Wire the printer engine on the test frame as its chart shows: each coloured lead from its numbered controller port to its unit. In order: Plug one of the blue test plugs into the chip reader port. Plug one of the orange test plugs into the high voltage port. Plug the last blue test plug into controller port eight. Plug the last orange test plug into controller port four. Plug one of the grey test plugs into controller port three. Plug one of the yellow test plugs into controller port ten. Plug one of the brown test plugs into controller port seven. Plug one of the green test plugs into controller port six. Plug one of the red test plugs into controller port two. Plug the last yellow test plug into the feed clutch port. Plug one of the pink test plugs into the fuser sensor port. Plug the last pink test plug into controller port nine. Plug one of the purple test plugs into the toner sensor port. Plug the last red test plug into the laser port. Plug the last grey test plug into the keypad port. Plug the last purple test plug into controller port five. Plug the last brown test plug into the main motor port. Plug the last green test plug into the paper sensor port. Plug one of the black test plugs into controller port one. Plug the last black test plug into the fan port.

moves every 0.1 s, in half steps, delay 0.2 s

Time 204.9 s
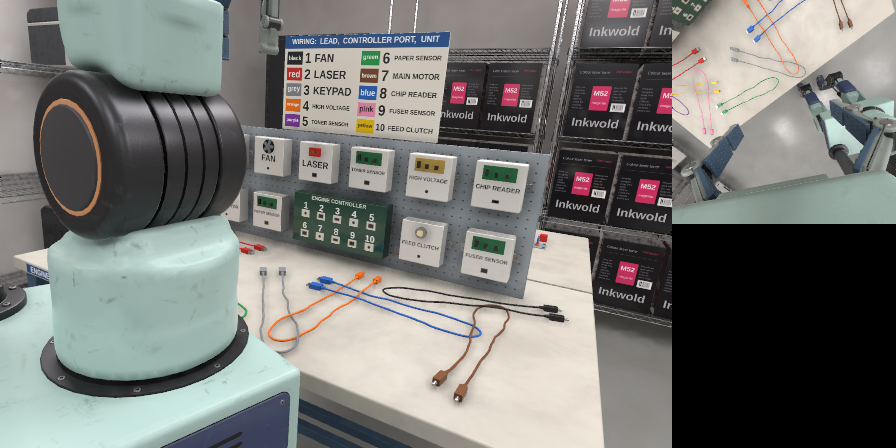C514 R465478421500600500563500423138e470417334

hold
B502499505
B509497519
B517496536
B524494550
B528493560
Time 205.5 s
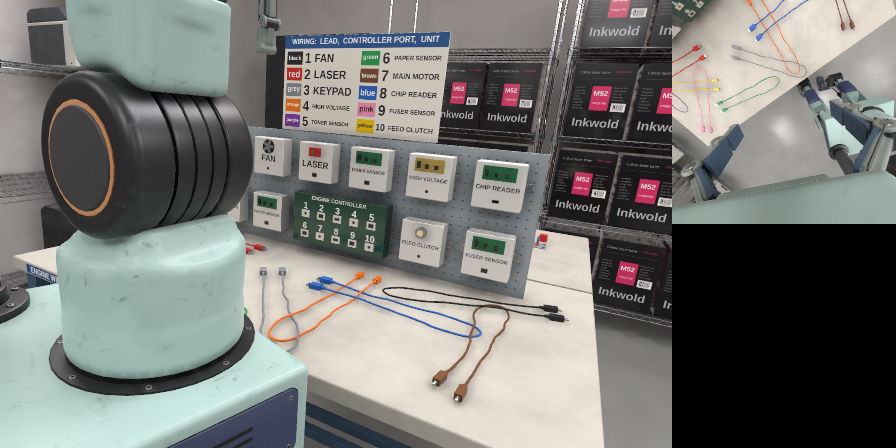C514 R463478423500600500568500426138e473417336

B530492564
B529493561
B524494551
B517495538
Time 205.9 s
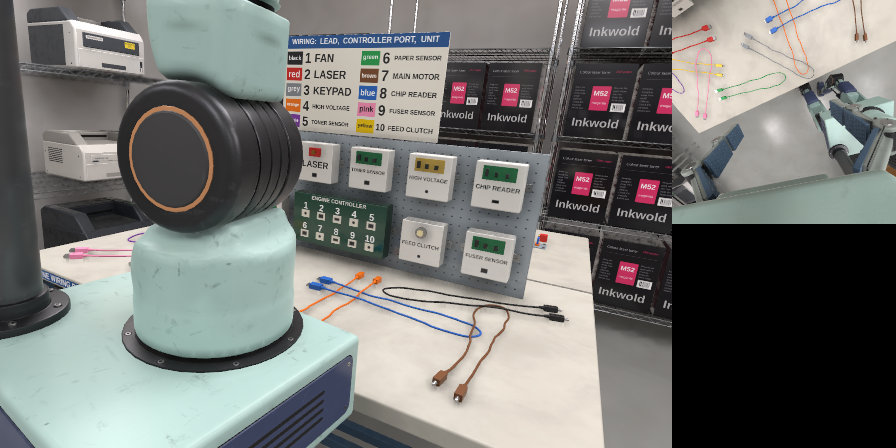C514 R456478428500600500580500440138e481417344

B509497520
hold
hold
hold
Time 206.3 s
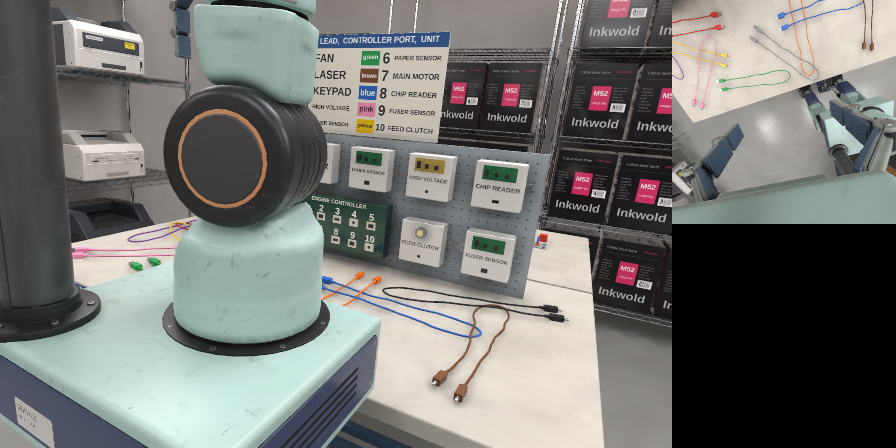C514 R452478429500600500584500446138e484417348

hold
hold
hold
hold
hold
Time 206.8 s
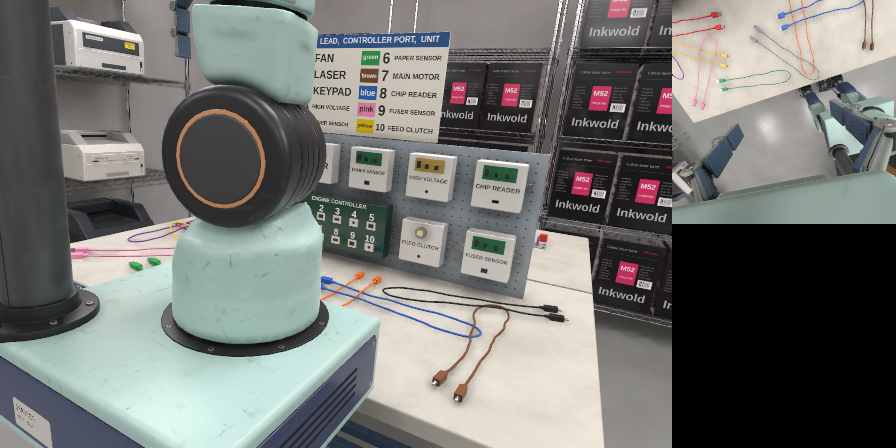C514 R452478429500600500584500446138e484417348

hold
Re492500498
hold
hold
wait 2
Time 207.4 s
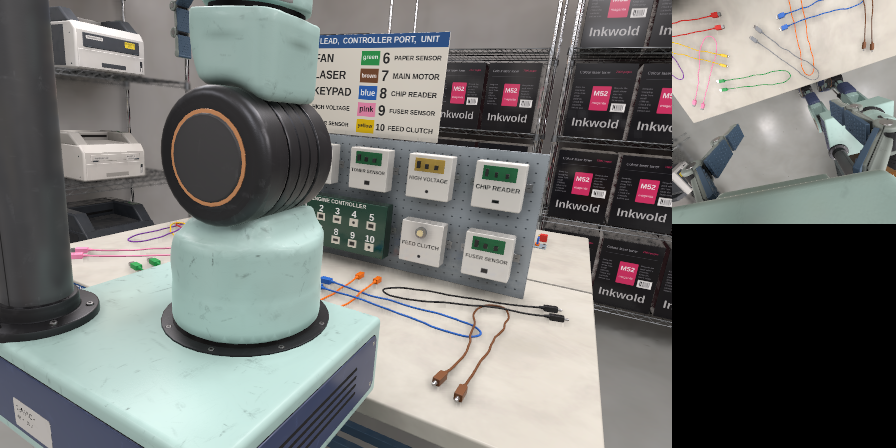C514 R452479429500600500584500446138e483417348

hold
Re492500498
hold
hold
hold
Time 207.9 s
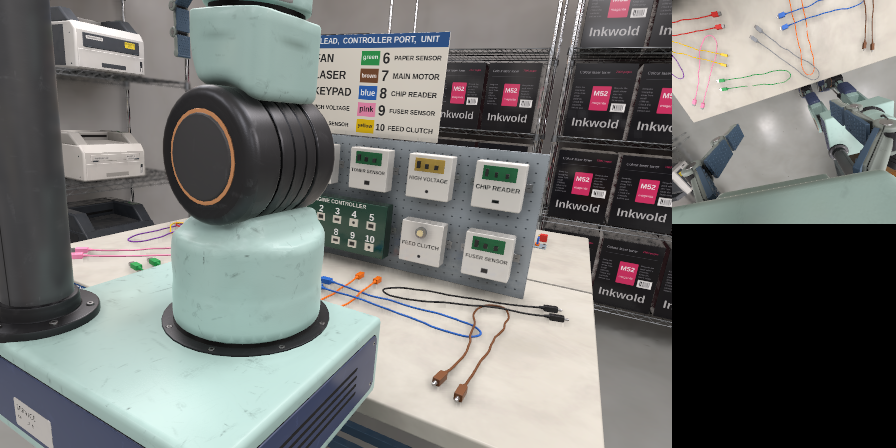C514 R452478429500600500584500446138e482417347

hold
R507512506500498500460
R517528513502494499460
R531550523507484496460
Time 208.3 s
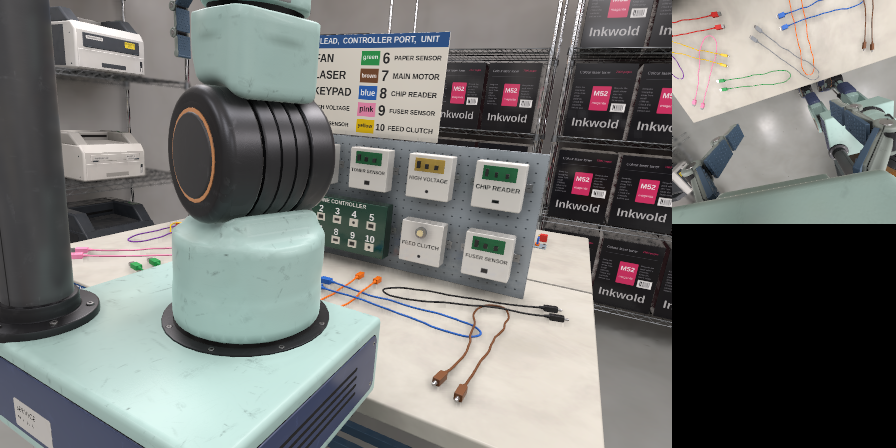C514 R453479430500600500585500447138e482417347

R541568533512472493460
R547582539519462493460e502498486
R552590544523454492460
R560604551529444494460
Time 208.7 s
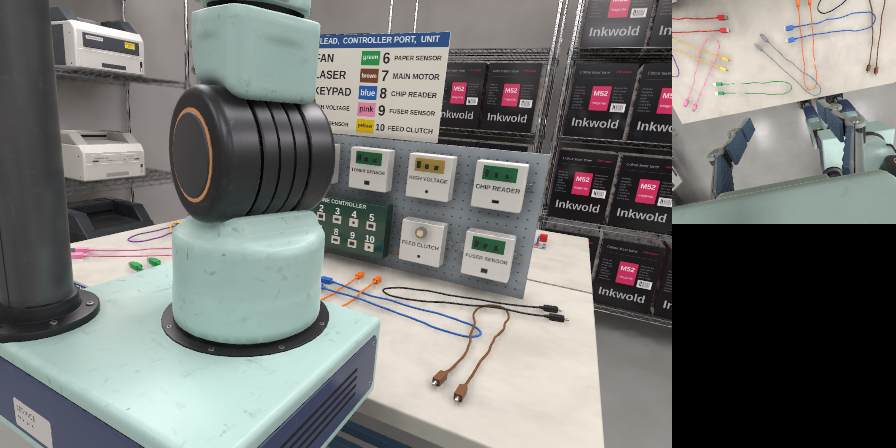C514 R460492436503600507592500462092e483417347

R557600546528446496460
R550592544528448498466
R548590541527450501500
R541576537522458502500
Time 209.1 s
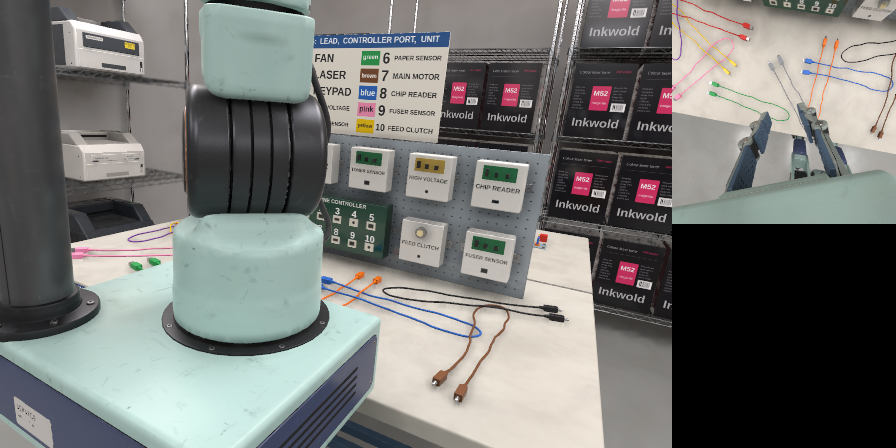C514 R472515446499596528600500503034e484417345

R537564531520464504500
R534558527517468505500
R534554527515470504500
R532552526515470504500
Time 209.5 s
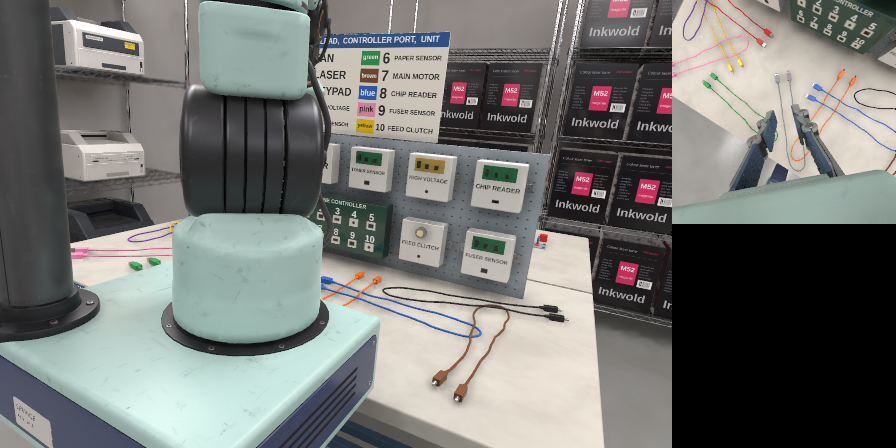C514 R480530454486591539595501532029e483417353

R530552525513472506500
R532556526515470506500
R535564531516464509500
R540572535517460513500
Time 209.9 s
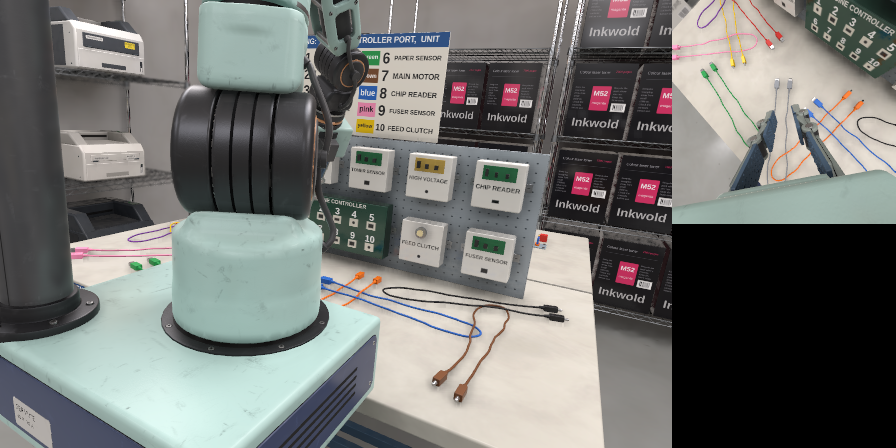C514 R487542459473586544585500552029e487421369

R543578539518456516500e571572621
R546584543518454518500e585596623
R547582541514460517500e592602600
R542572535511472512500e580592569
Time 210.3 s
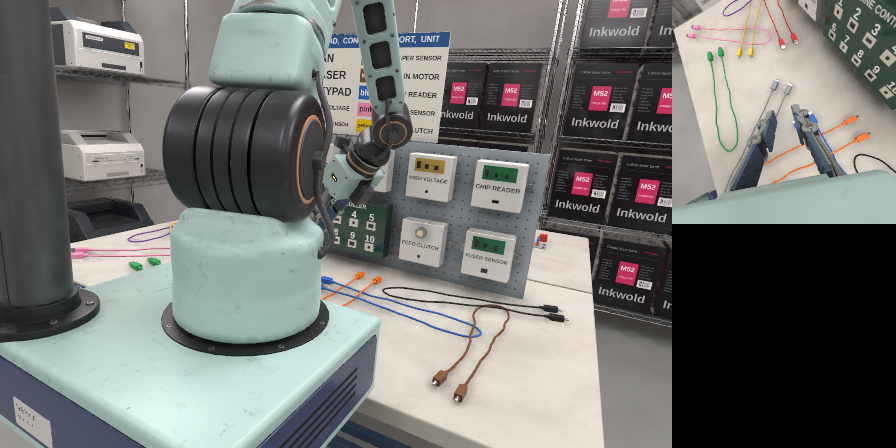C514 R497559468449576541564501577029e502437395

R532552526507484506500
R520534516
R512520510
R507510506
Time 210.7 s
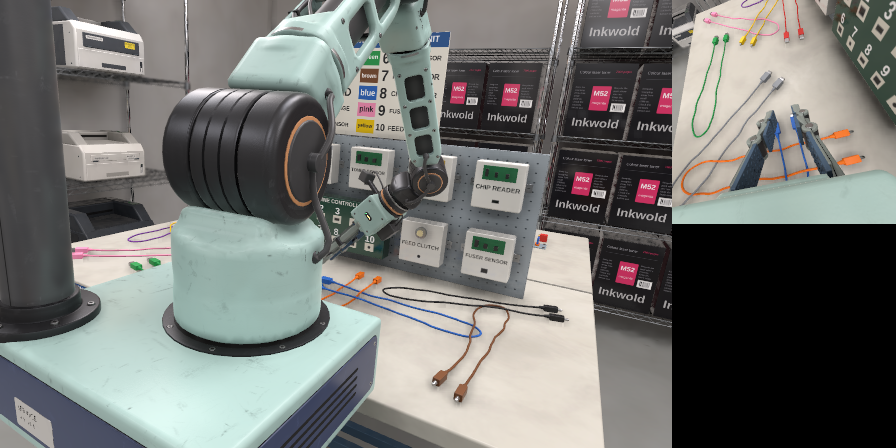C514 R504572474439571536552501586029e514452406

hold
R500502500
hold
hold
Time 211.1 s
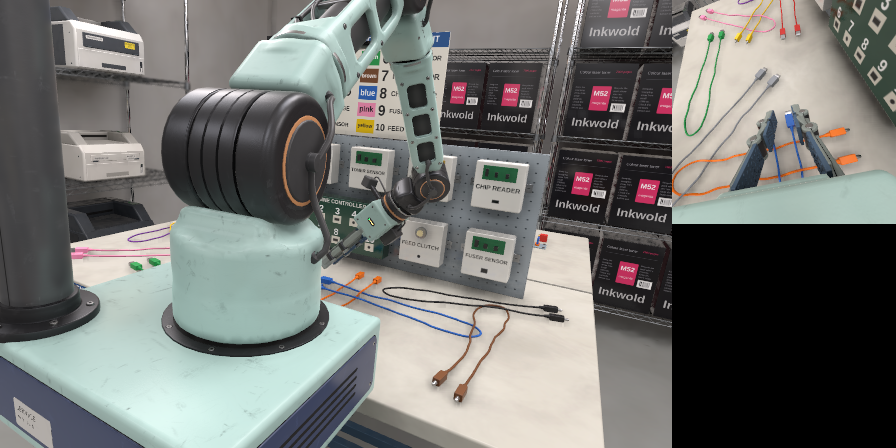C514 R505573475440571537552500585029e515453407

R499510502
R501522502
R503536505
R503544505502498501500
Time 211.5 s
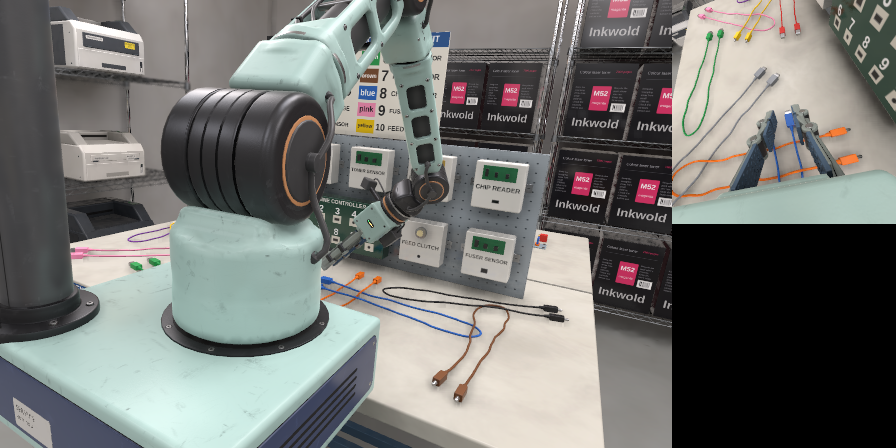C514 R505575475440571537552500585029e516455408

R501536504
R502524501
hold
R500502500
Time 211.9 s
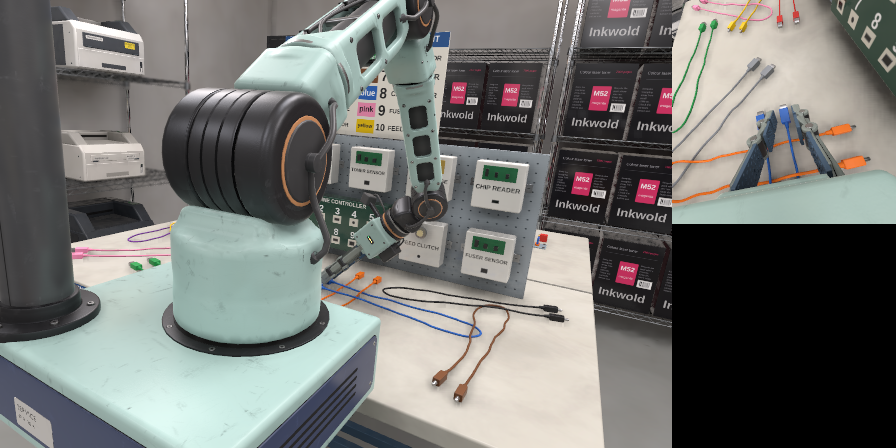C514 R505583476439570536551500586029e519461410

hold
hold
R500500500500500500471
hold
hold
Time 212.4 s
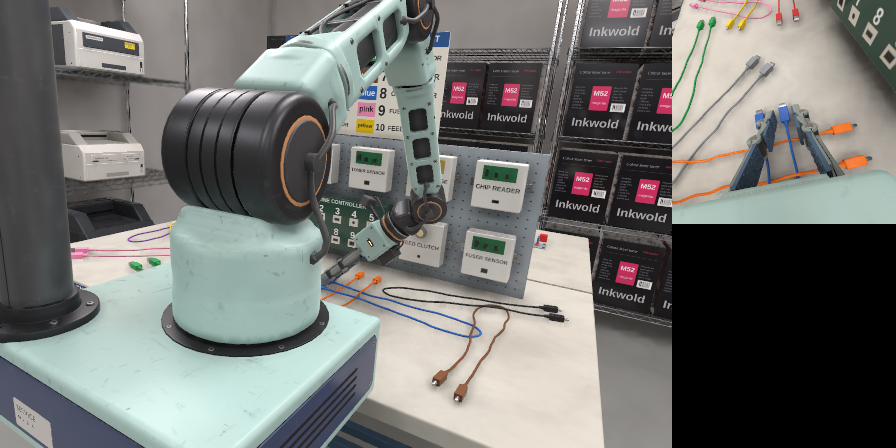C514 R505583476439571537551500586027e519461410

hold
hold
hold
R502492499
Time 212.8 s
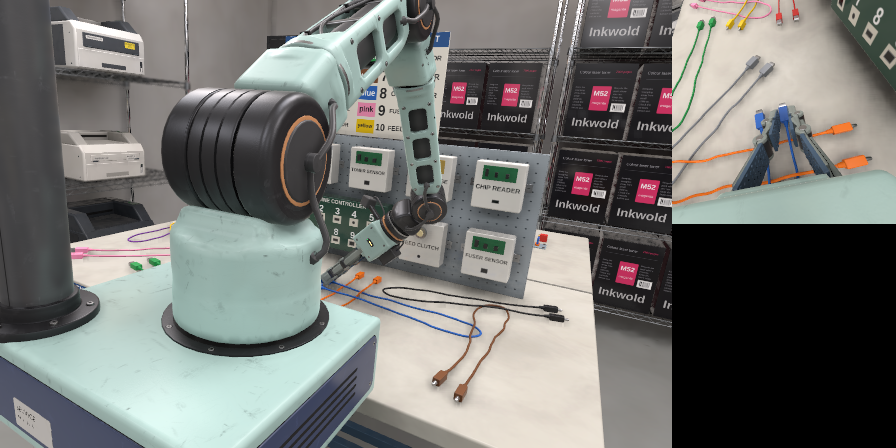C514 R505583476439571537551500586015e519461410

R507478498
R512456493500504500500
R520434489500508500500e484450470
R532420484500520500500e479436457
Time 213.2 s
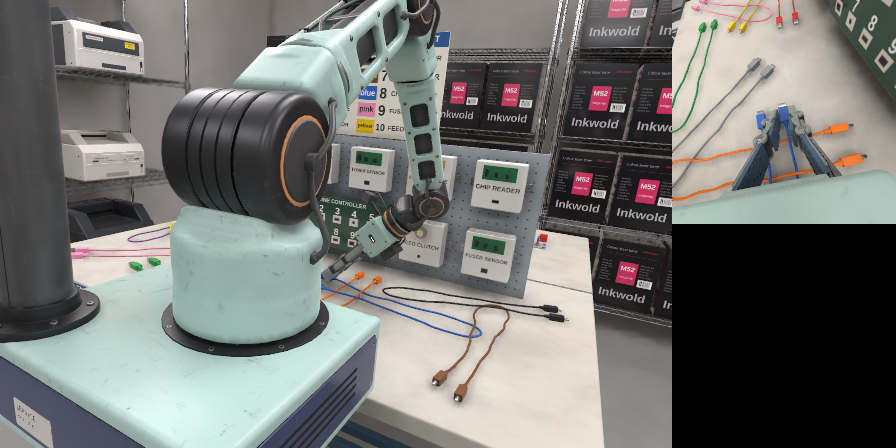C514 R507578475440571538553500585015e518457408

R542418479498536501500
R556422472499548502500
R564432466499552502500
R574442461500556500500
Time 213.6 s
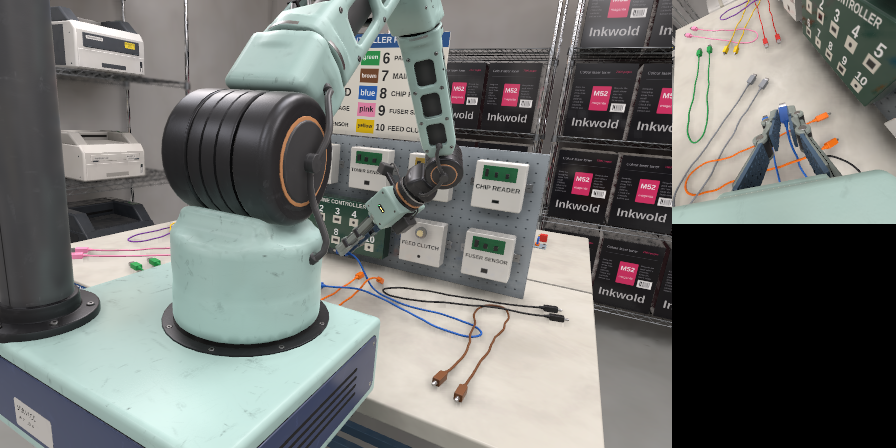C514 R516561470451570552572500569015e514441395

R581448459500556500500
R583452458500556500500
R583454458498556499500
R583454458498556499500
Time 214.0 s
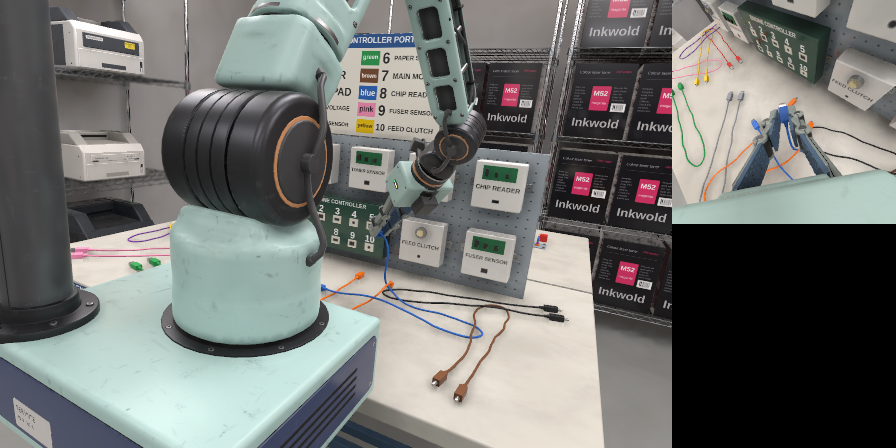C514 R533549462477570568595500532015e509430380

R586452456500556500500
R585454458500556500500
R585454458500556500500
R586458469501554498500
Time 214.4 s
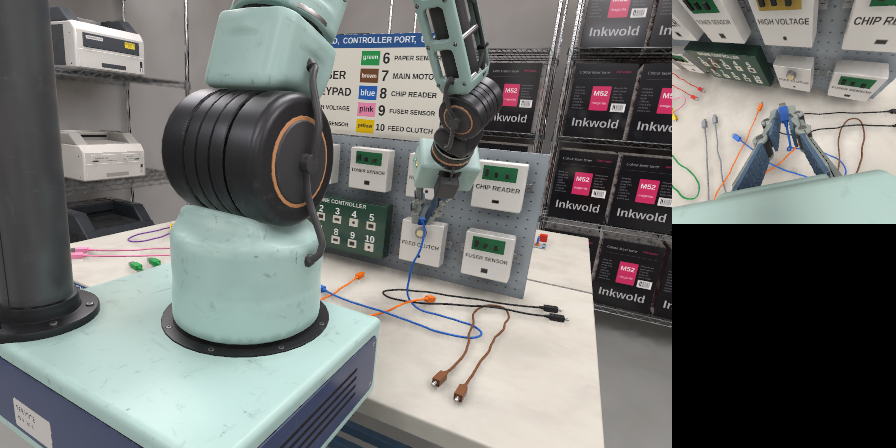C514 R552538452507570571599501490015e502423367

R587464486499552498500
R582476511498540499500
R565492542500522500500
R547504553501510498500
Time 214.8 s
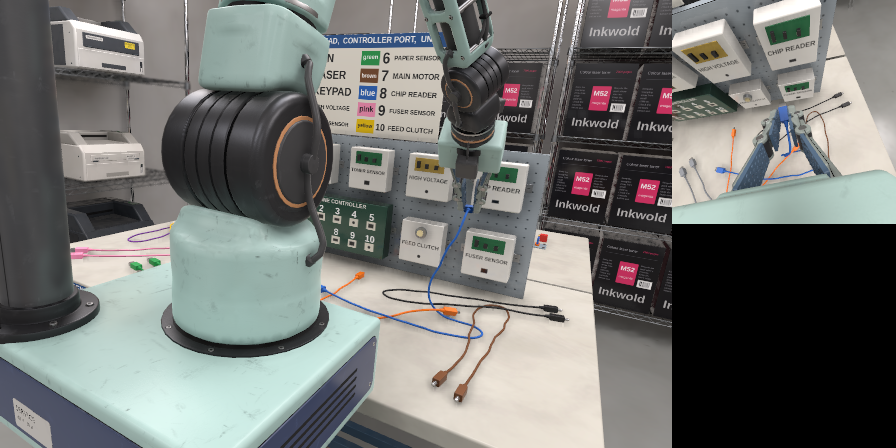C514 R571530449532570564589501455015e500421363

R528504546
R514500529
R508500515
R504500507
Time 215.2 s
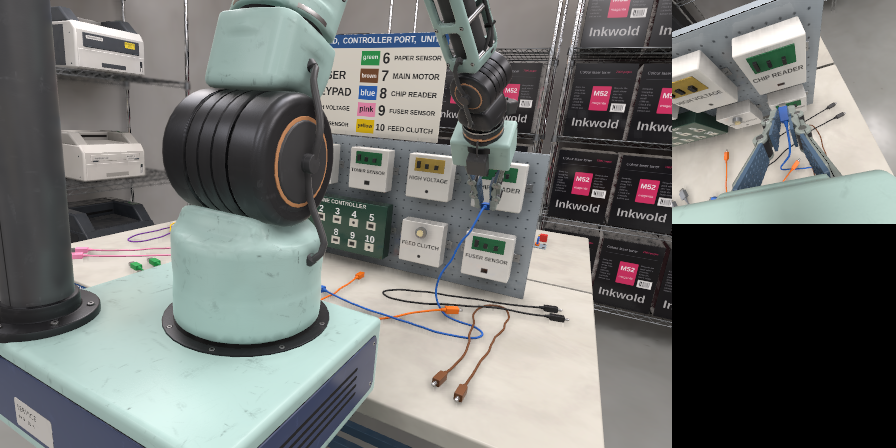C514 R578531458535570562587500450015e504424371

hold
hold
hold
R512500508502500499500
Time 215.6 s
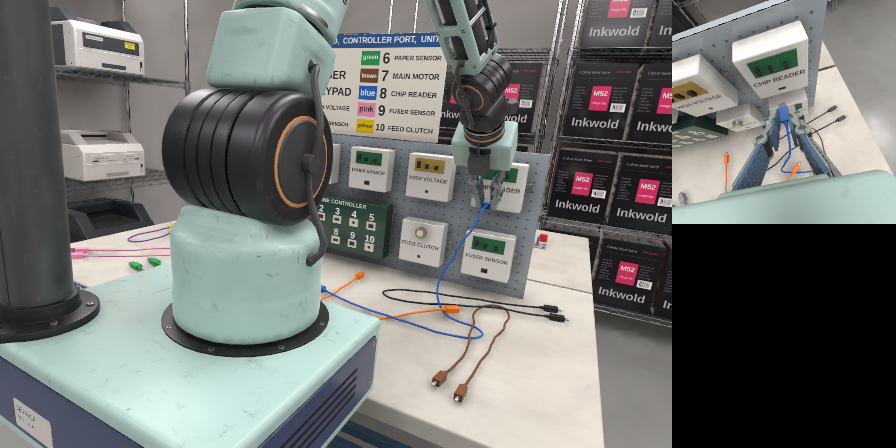C514 R579531459535570562587500451015e504425372

R522498517505500497500
R520498516505500497500
R511498514
R504498509
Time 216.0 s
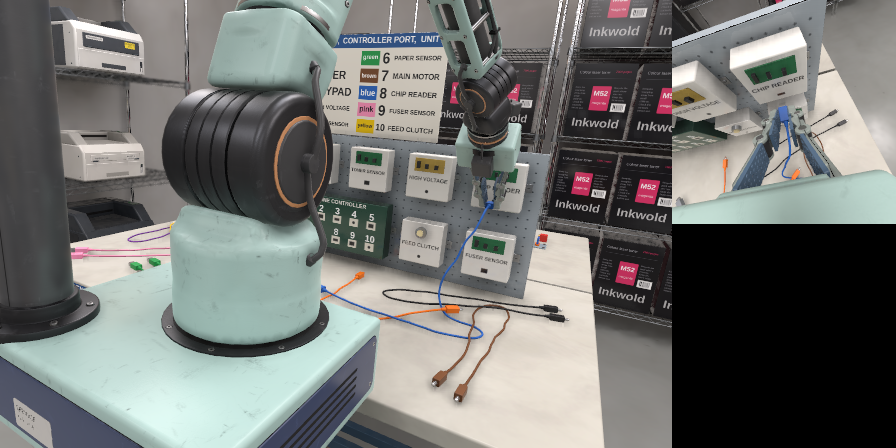C514 R582531461536568564587500451015e506426374

R504500509
R505500510
R505498510
R507498512
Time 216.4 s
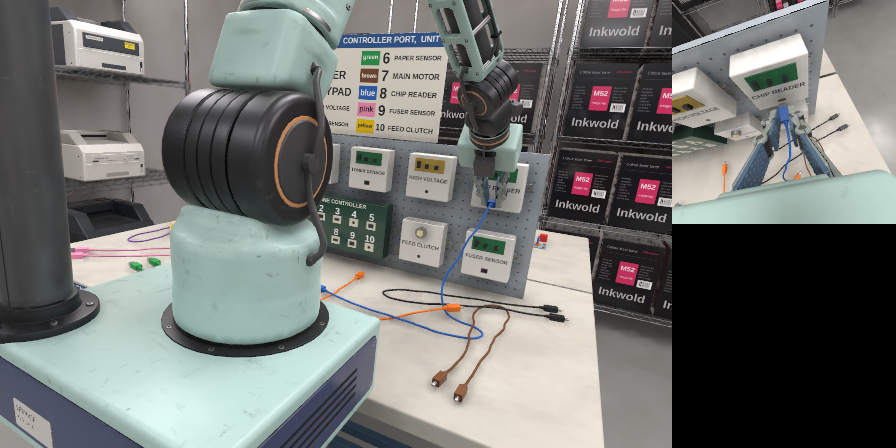C514 R583531464536567564587500451015e506427375

R510500515
R510500515
R508500515
hold
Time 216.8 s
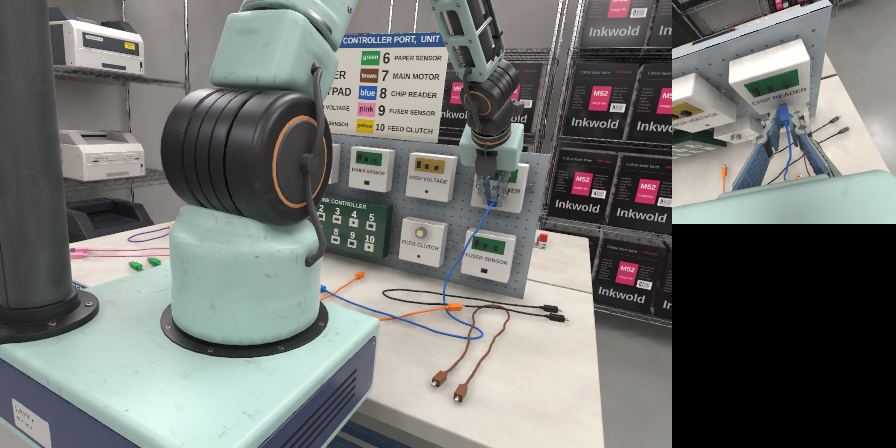C514 R584531465536568564587500451015e508428377

hold
R502500507
R499500502
R498500499
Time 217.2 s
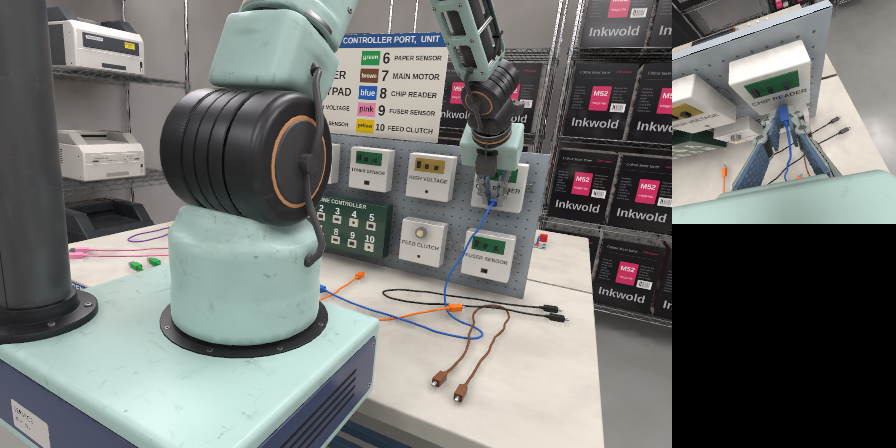C514 R584531465536568564587500451015e508428377

R497500497
hold
hold
hold
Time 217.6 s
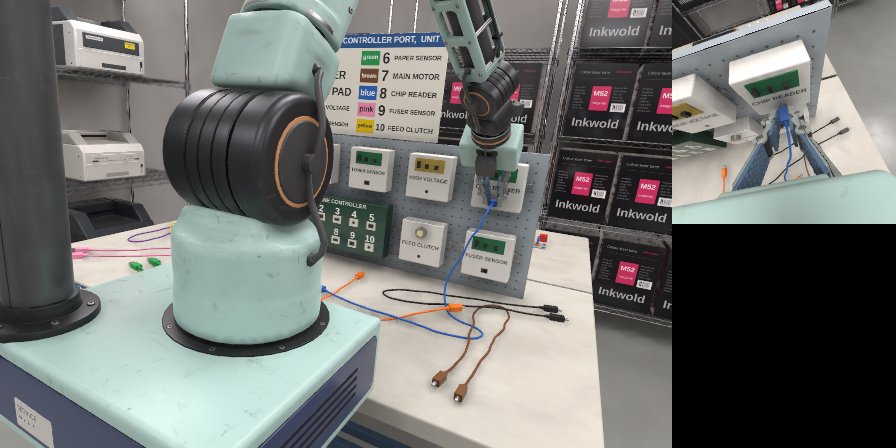C514 R584531465537567564587500451015e507427376

hold
R501500502
R504500507
R507500512
R508500515
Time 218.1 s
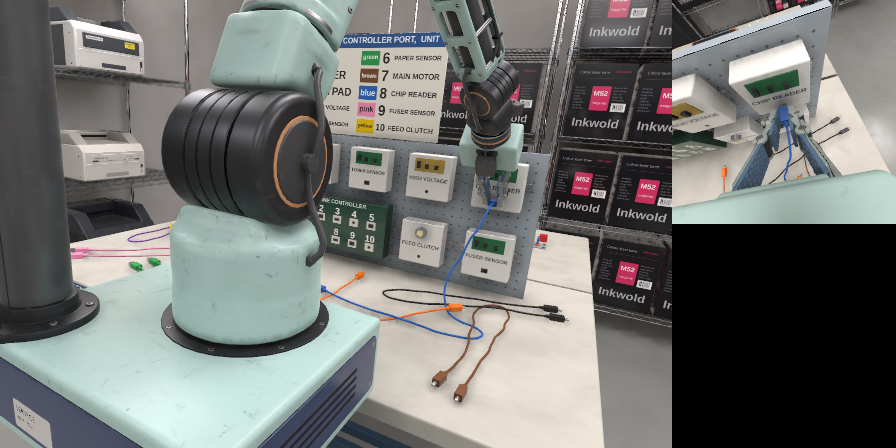C514 R584531465536568564587500451015e508428377

R508500515
hold
R505500510
R503500505
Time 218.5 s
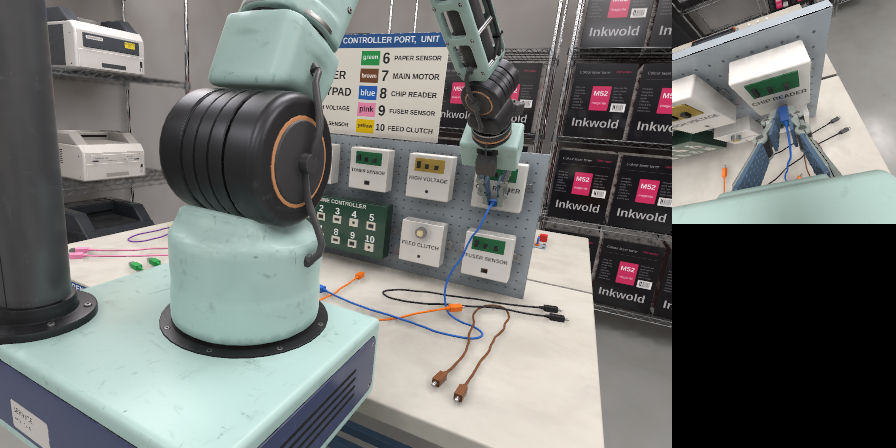C514 R584531466536568564587500451015e508428377

R499500502
R499500498
hold
hold
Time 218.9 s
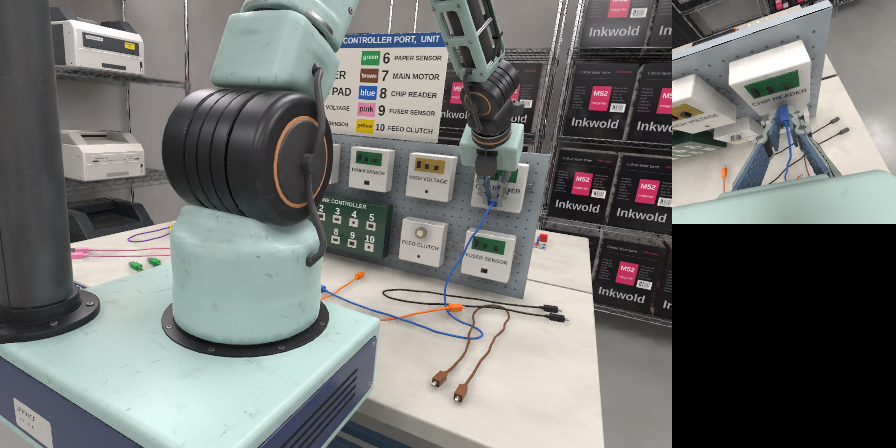C514 R584531466536567564587500451015e507428377

R503500505
R505500510
R508500515
R511500518
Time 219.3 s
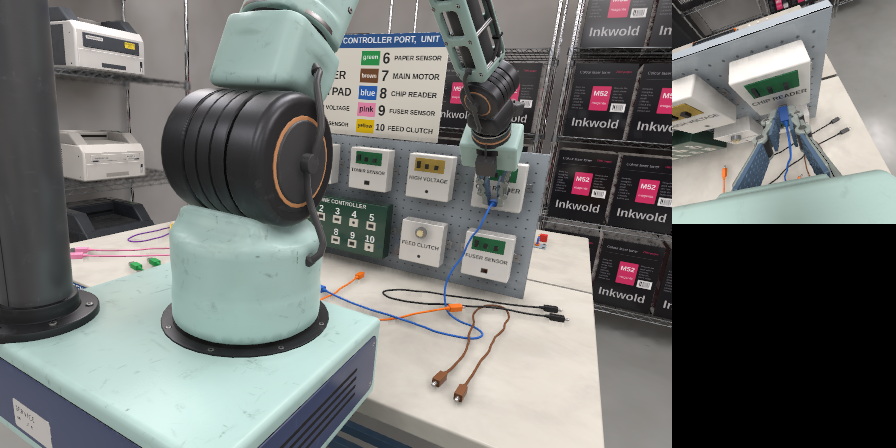C514 R584531465536568564587500451015e508428377

hold
hold
R504500507
R501500504
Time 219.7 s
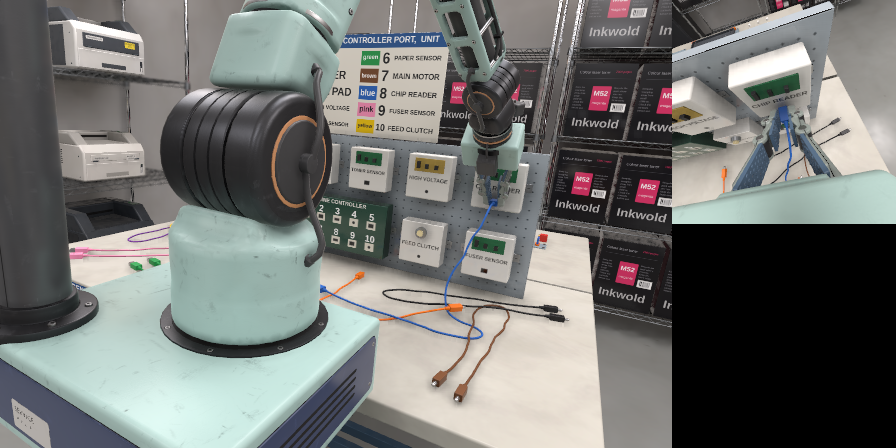C514 R585531466536568564587500451015e508428377

R499500502
R498500499
R499500498
hold
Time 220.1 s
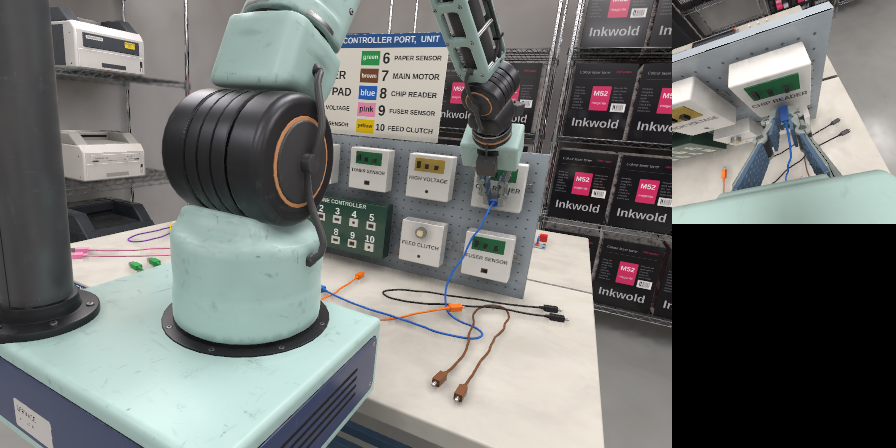C514 R585531466536567564587500451015e508428377

hold
R498500499500500500510
hold
hold
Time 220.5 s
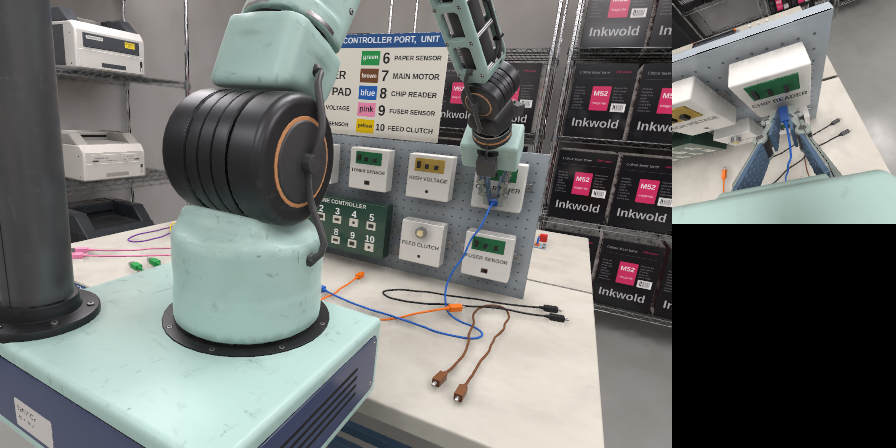C514 R585531466536567565587500451018e508428377

R501500498
R496496491
R489490480
R478482460
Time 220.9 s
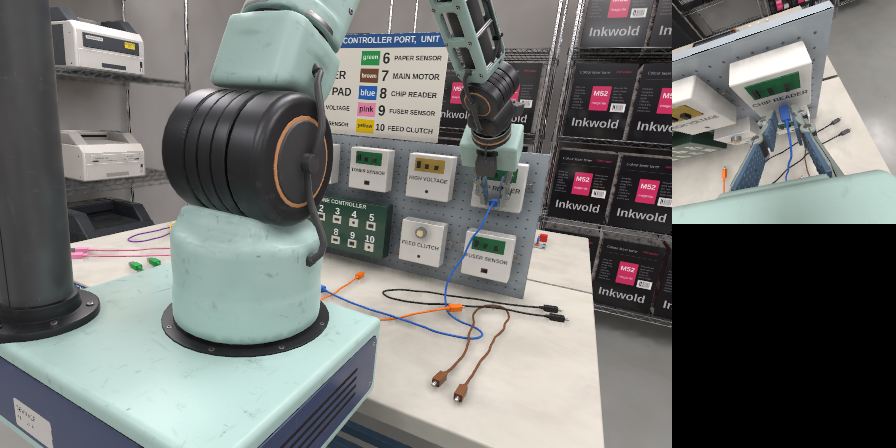C514 R584531466536567564587500451025e507427376

R464472437
R456466421500508500500
R452468413498522501500
R455482425498528501500
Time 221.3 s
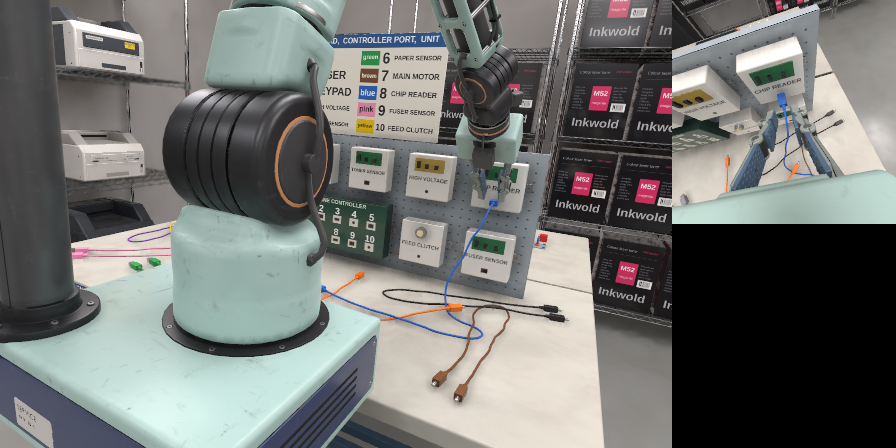C514 R578525453538567564586500448025e500421364

R470500454498522501500
R481518478498514501500
R487522488498512501500
R485518487498510499500
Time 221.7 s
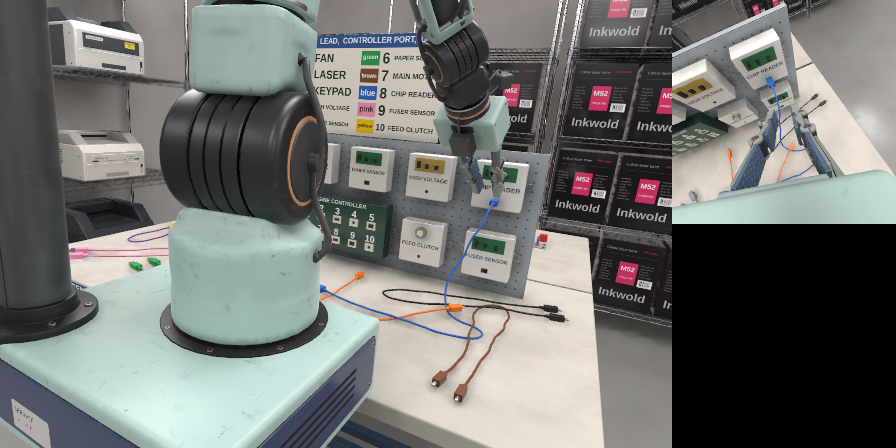C514 R571523441547568556576501435025e491418355

R486516483500512500500
R488514484500512500500
R490512485498512501500
R490512485498512499500
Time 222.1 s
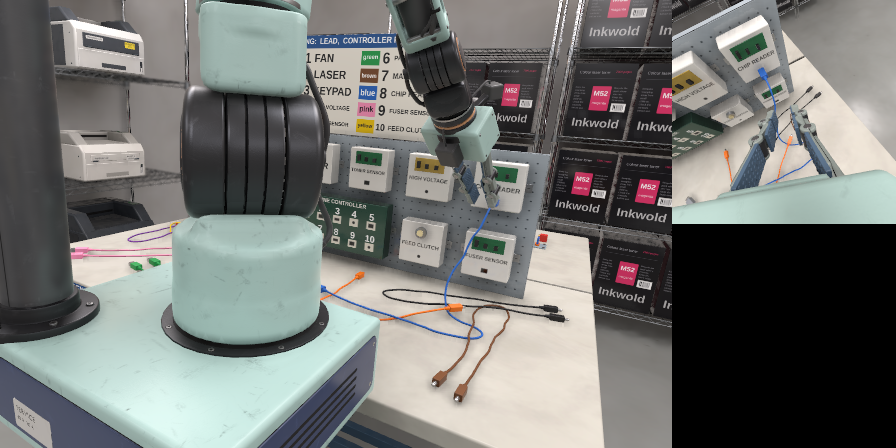C514 R568527438551568552571500429025e485419359

R490526491500516500500
R490558505500528500500
R492586514498538501500
R490600520498540501500
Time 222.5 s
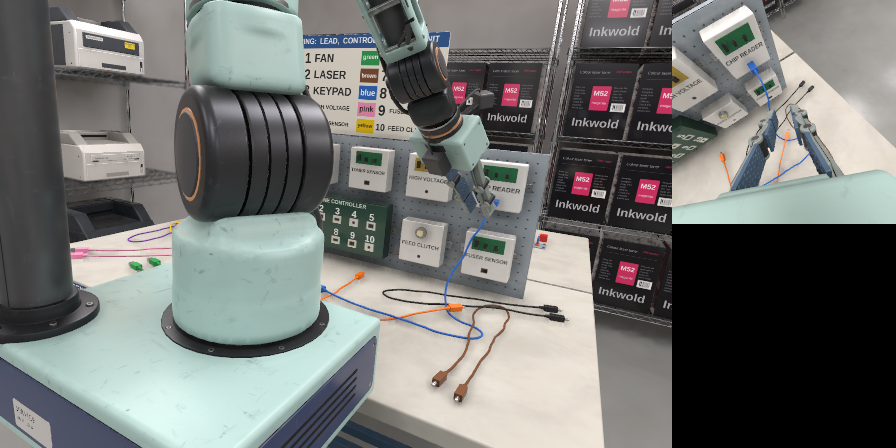C514 R566534436558569544560501420025e473423373

R491602518498542501500
R491598516498540501500
R491594518499534502500
R494574513500522500500
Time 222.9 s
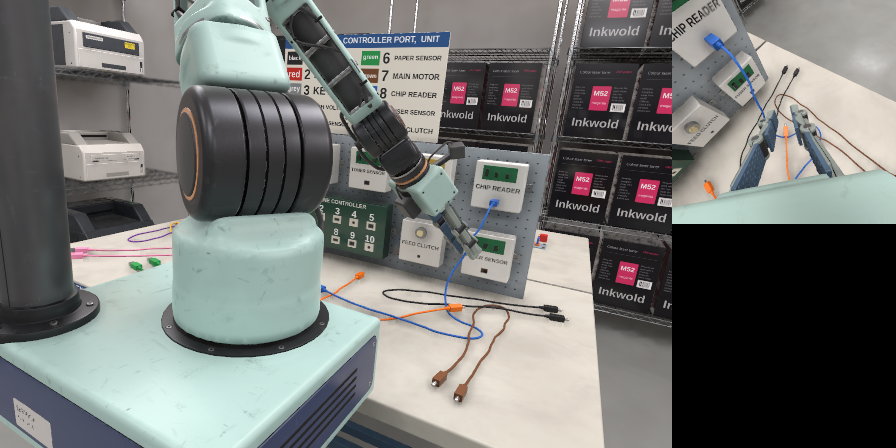C514 R564556441567570523533500406025e456447403

R495548509500510500500
R494528507
R499512504
R499504502
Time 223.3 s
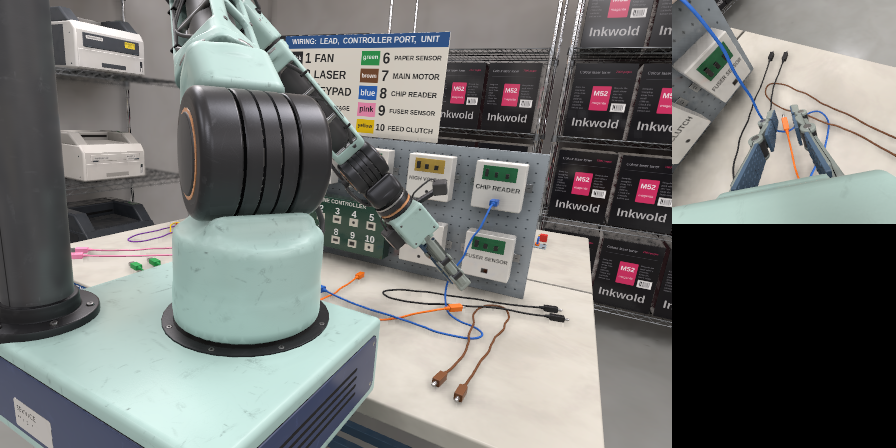C514 R562569444569570515522500402025e453459411

hold
R500500500
hold
hold
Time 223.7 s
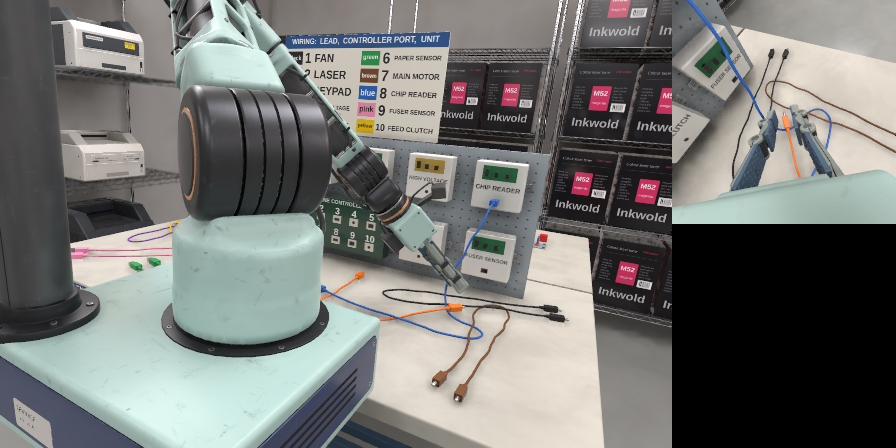C514 R562569444569571516523500403025e453460412

hold
R500514500510498503500
R500528500519498506500e489534518
R502538499527498506500
R500542500531496507500
